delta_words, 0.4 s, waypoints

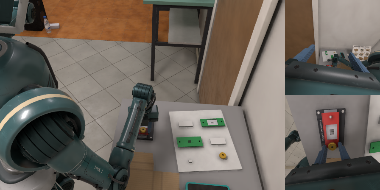R 1 818 633, 0 100 1, 100 0 8, 36. L -259 267 795, 94 23 -25, -26 5 -96, 110. Base. Camera 864, 0 70 71, 100 0 0

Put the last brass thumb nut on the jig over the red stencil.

R right 56 up 30 near 18 tipaway 10 cw 10 tipright 1 open 8 L right 0 B500500500
